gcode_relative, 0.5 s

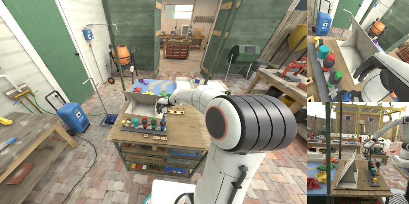R 618 161 203, -1 0 -100, 84 54 -1, 37, tips 21 37 176, 34 96 178, 9 95 178, -14 57 94, -30 56 85. Base. Head 6 40. Camera 26 167 822, 76 9 -64, 11 -99 0

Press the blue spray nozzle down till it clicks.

G91 G1 X0.5 Y-0.1 Z-4.3 A0.0 B-0.9 C0.5 S37.0
